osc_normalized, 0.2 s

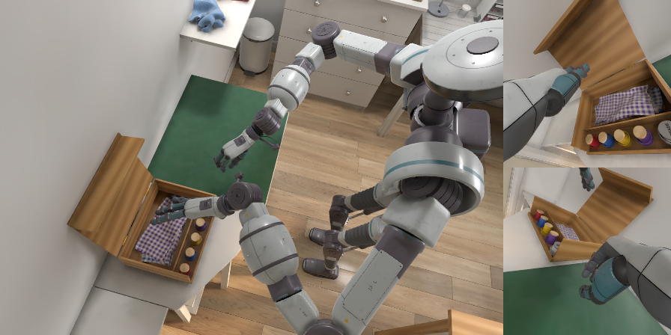R 633 75 89, 20 22 -96, 68 67 29, 17, tips 22 39 153, 30 77 155, 5 76 155. L 650 382 204, 15 20 -97, -92 -34 -21, 34, tips 72 -129 92, 38 -177 119, 6 -190 126. Base. Camera 440 741 1328, 7 -49 -87, -95 -29 9

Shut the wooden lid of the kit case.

[0.000, 0.000, 0.000, 0.000, 0.000, 0.000, 0.71, 0.000, 0.000, 0.000, 0.000, 0.000, 0.000, 0.000, 0.000, 0.000, 0.021, -0.036, 0.171, 0.001, 0.069, 0.004, 0.43, 0.006, 0.002, 0.001, 0.000, 0.000, 0.000, 0.000, 0.000, 0.000, 0.000, 0.000, 0.000]
